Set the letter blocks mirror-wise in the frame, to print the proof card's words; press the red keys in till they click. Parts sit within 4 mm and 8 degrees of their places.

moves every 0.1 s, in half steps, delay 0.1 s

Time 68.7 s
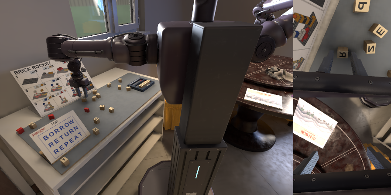C532 R661575483500600500400500497110e661487409 L393631468501600500598499482038e417535403

hold
hold
hold
L500510497500496500500
L500522497500494503500
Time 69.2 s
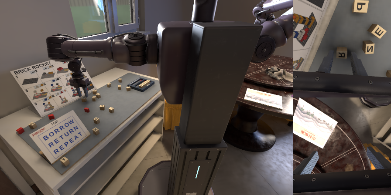C532 R661575483500600500400500497110e661487409 L393631468501600500598499482038e417535403

L500524497
L501518499500498500500
hold
L501500499
hold
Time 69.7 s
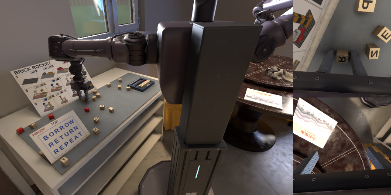C532 R661575483500600500400500497110e661487409 L393636468500600500599500485038e417535405

L503498497500500500462
hold
L501498499
hold
hold
hold
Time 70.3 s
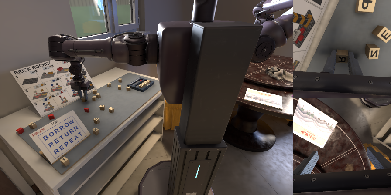C532 R661575483500600500400500497110e661487409 L393636468500600500599500485025e417535405

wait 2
L501480499
L501462499
L503448500
L510444501
L530460513500502500500
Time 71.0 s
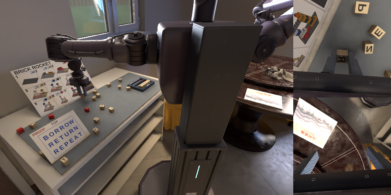C532 R661575483500600500400500497110e661487409 L394627468500600500599500485025e416535402

L548482523500504500500
L569494532500506500500
L583498541500508500500
L591498545500510500500e507486544
L592498544501512499500e510482547
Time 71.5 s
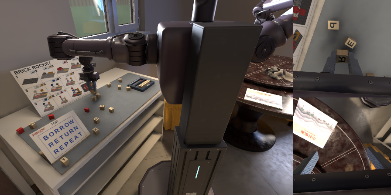C532 R661575483500600500400500497110e661487409 L411624477500600500598500480025e417534405

L591498542501514499500
L589498544500516500500
L589498544500518500500
L589498544500520500500
L589498544501520499500
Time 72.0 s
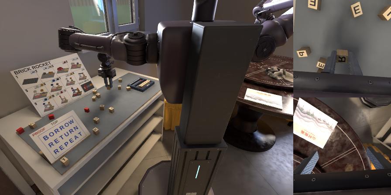C532 R661575483500600500400500497110e662487409 L438624491499600500593500463025e422530423

L591498542501518499500
L589498544500516500500e538486569
L589498544500514500500
L588498545500512500500
L588500542500512500500
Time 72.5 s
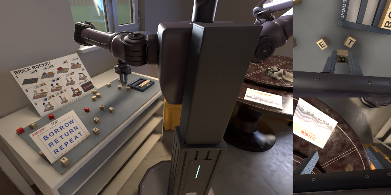C532 R662575483500600500400500497110e661488409 L463624503500600500587500450025e432528442

L583498541501510499500
L575498535501506499500
L554504525
L533510516500502500500
L514506506
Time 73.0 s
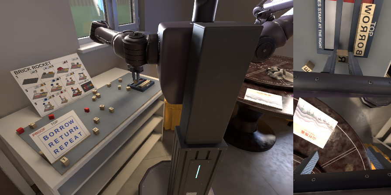C532 R662575483500600500400500497110e661488409 L481625512500600500584500445025e444529454

hold
L497500497
hold
hold
L497508497
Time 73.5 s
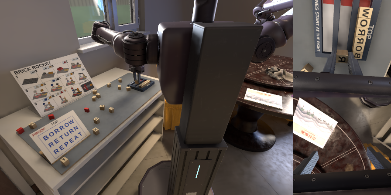C532 R662575483500600500400500497110e661488409 L481625513500600500583500445025e444529454

L497516497
L497520497
L499518496
L499514496
L499508499
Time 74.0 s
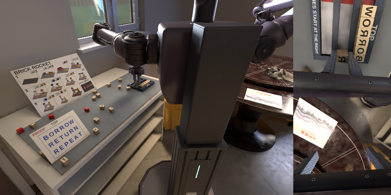C532 R662575483500600500400500497110e661488409 L481630512500600500583500445025e445531454

L497504500
L496502499
L496506496
L494512494
L496514493
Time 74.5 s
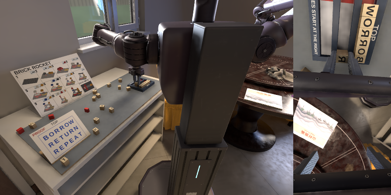C532 R662575483500600500400500497110e661488409 L481631512500600500583500445025e445532454

L499508496
L497504497
hold
hold
hold
hold
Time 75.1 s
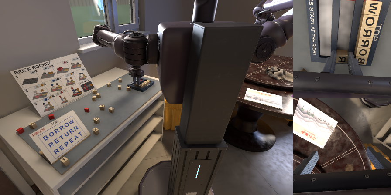C532 R662575483500600500400500497110e661488409 L480633512500600500583500445025e445533454

hold
L497500497500502500510
L497500497500502500506
hold
hold
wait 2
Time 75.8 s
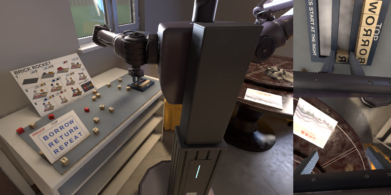C532 R662575483500600500400500497110e661488409 L480633512500600500583500444031e444533454

L500490497
L501474499
L497468497500502500500
L492474497500506500500
L473486496500520500507
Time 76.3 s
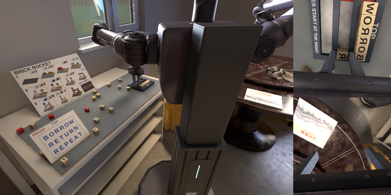C532 R662575483500600500400500497110e661488409 L480629511500600500582500443031e443530453

L448494496500538500500
L425498493501552499500
L409498492501562499500e473484473
L407500492500566500500e482480479
L409504492500566500500e483490480
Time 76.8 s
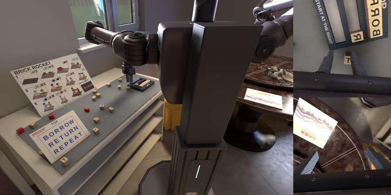C532 R661575483500600500400500497110e662487409 L462627510500600500550500413038e436526446

L426508492500554500500e483512483
L450512496500538500500e493516493
L473514496500522500500
L492506497
hold
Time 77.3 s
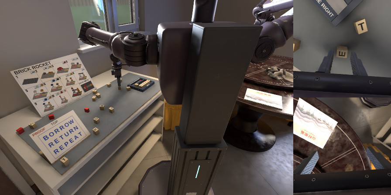C532 R661575483500600500400500497110e661488409 L447630509501600500515500401038e434528443

hold
hold
hold
L499500499
L497500497
hold
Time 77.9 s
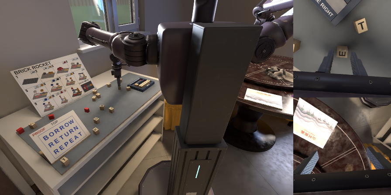C532 R661575483500600500400500497110e661488409 L447631509501600500514500401038e434528443

hold
hold
L503502497
L506508497500502503500
L504514499
L504520499
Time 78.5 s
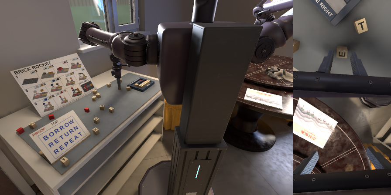C532 R661575483500600500400500497110e661488409 L447632509500600500514500401038e434528444

L501518499
L499512499
L499506499
hold
hold
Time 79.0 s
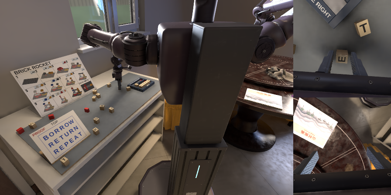C532 R661575483500600500400500497110e661488409 L448636509499600500514500401038e435530445

L500498497500500500462
hold
hold
hold
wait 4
L499480499
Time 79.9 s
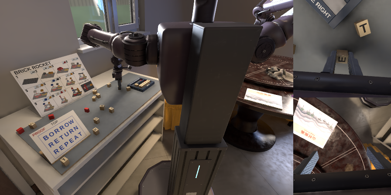C532 R661575483500600500400500497110e661488409 L448636509499600500514500401025e435530445

L501462499
L504448499501498499500
L511444500500492500500
L535460504500474500500
L565482511500458500500
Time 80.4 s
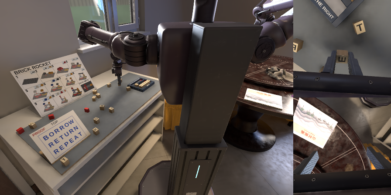C532 R661575483500600500400500497110e661488409 L449626509500600500516500401025e433526443

L588496517500442500500
L602500520500432500500
L605500520500430500500
L596500517500436500500
L572504513501452499500
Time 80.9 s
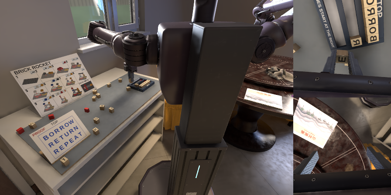C532 R662575483500600500400500497110e661488409 L473624514499600500565500424025e442529452

L545510506501468499500
L518506501501484499500
L504502499
L499498499
L497498497500500500500
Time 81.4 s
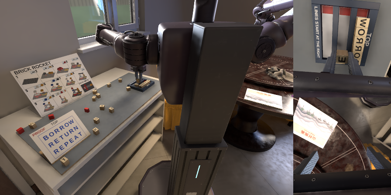C532 R662575483500600500400500497110e661488409 L484625517500600500583500444025e448531457

L497500497
L497508500
L496514499499498499500
L497518497e513504507
L499518496500500500500
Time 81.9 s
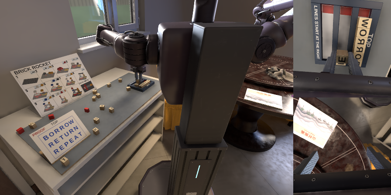C532 R662575483500600500400500497110e661488409 L484628517500600499584499445025e449532457

L500512497
L499508499
L496504499
L496502499
L497506497
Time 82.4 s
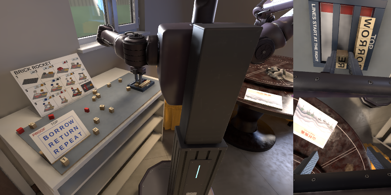C532 R662575483500600500400500497110e661488409 L484631517500600500583500445025e449533457

L497510494
L496516493
L496512496
hold
L497500497
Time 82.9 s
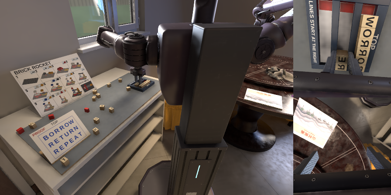C532 R662575483500600500400500497110e661488409 L483633516500600499583500445025e449534457

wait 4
L497498497500500500510
L497498497500500500506
hold
hold
hold
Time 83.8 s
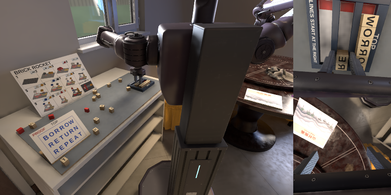C532 R662575483500600500400500497110e661488409 L483633516500600499583500445035e448534457

hold
L501490499
L501474499
L497468494
L493476487
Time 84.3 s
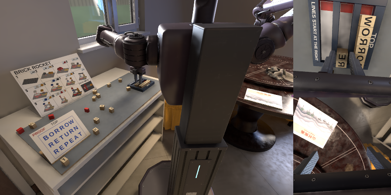C532 R662575483500600500400500497110e661488409 L483629516500600500583500445031e447532456

L482486470500500500507
L469494446
L456498425
L448498411499498501500
L445500405
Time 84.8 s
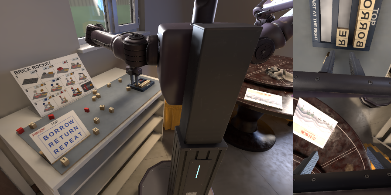C532 R662575483500600500400500497110e661488409 L474627500499600499584500445031e434531444

L446500404497500500500
L449500404497500500500e450502419
L450500402e459500417
L450500402497500503500e462508411
L452500401496498501500e467518405
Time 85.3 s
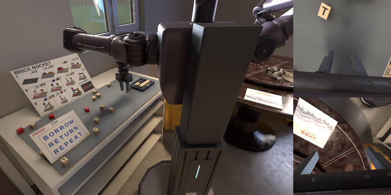C532 R661575483500600500400500497110e661488409 L461627476499600498584500445038e422532425

L453498400496498501500
L453498400
L455500401497500503500
L457500401496498501500
L459500400496498501500e511504390
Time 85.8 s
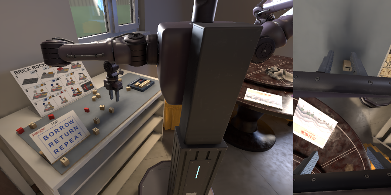C532 R661575483500600500400500497110e661488409 L447627446497600495585500447038e417538387

L459500400497498503500e520484390
Re497498506 L459496397497498503500e532464394
L460490398496498501500e540446401
L462482397e551424412
L463470398497498503500e564414414
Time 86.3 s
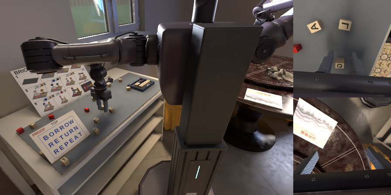C532 R661575483500600500400500497110e661488409 L437626421496600492585499448038e424531363

L463464398
L465466397499498501500
L473478414
L484492448497500500500
L490500473497500500500
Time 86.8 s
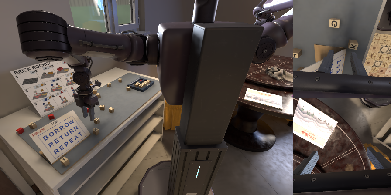C532 R662575483500600500400500497110e661488410 L428618395495599491586500449038e446512340

L491502480e508458511
L493500479e506416540
L494500477e501394566
L494500477500498503500e500390593
L494500477e499398615
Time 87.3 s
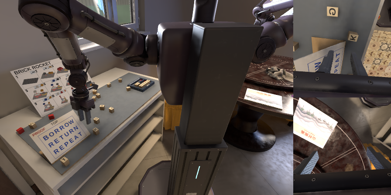C532 R661575483500600500400500497110e661488410 L426619389494599489586500449038e447491354

L494500477500500500500e497422613
L493500476e497446605
L489508458e492470588
L477520424500500500500e483498542
L472528401e473518518
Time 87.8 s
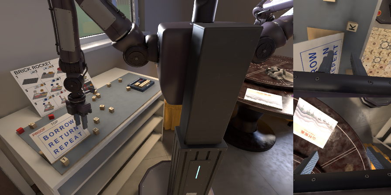C532 R662575483500600500400500497110e661488410 L423620381494599489586500449038e446478377

L472530393499500501500e460528531
L473526394e456534530
L474522401e458540517
L480520418e462540513
L489520443
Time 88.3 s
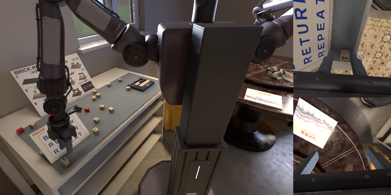C532 R661575483500600500400500497110e661488410 L415628351494599488586499449038e434489384

L494516469
L499506487
L501500496
hold
hold
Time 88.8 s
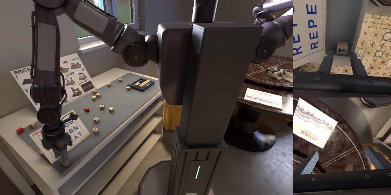C532 R661575483500600500400500497110e661488410 L415630347493599488586500449038e431492383

hold
L500512500
L503526503
L501526501
L500520500
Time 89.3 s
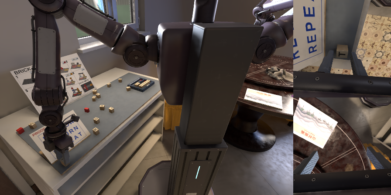C532 R661575483500600500400500497110e661488410 L415634348493599488586499449038e430494383

hold
L501504499501500501500
hold
L501500499500500500462
hold
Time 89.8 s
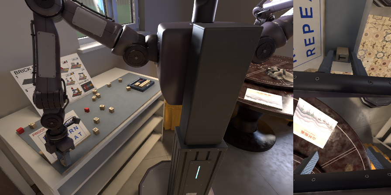C532 R661575483500600500400500497110e661488410 L415636348493599488586500449038e428497382

hold
hold
hold
hold
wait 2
Le504496490
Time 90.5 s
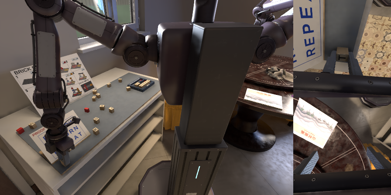C532 R661575483500600500400500497110e661488410 L415636348493599488586500449025e428496382

Le513490473
L500498497e517488463
Le518490462
Le520492460
L501496499e520492466
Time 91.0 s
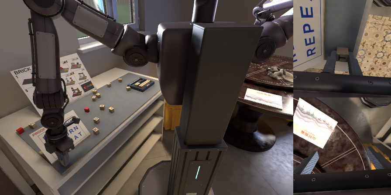C532 R661575483500600500400500497110e661488410 L415636348493599488586500449025e432494375

L501480499e514482494
L500464500e511472525
L501450504500498500500e513462547
L504446513501496501500e520458542
L510464533503488503500e524464524
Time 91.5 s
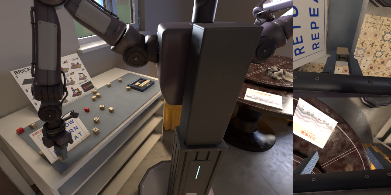C532 R661575483500600500400500497110e661488410 L415627349493599488587500450025e436488376

L516486555503476503500e521476510
L521492578503464503500e521478507
L524490595506456503500e523478506
L527482600506452503500e527476501
L528476599506450503500
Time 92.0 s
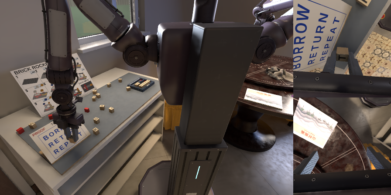C532 R661575483500600500400500497110e661488410 L421621372494599489599504484025e444479381

L531482599508448503500
L531490599508448503500
L531498599507448501500
L531506599507446501500
L534518599507446501500
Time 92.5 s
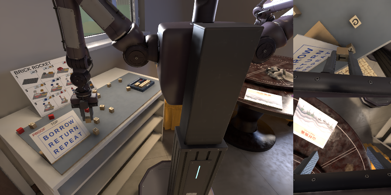C532 R662575483500600500400500497110e661488410 L429619397496600492596506528025e445478380

L534524599507448499500
L535520598507448499500
L537512599507448499500
L538506598507448499500
L540502596507448499500
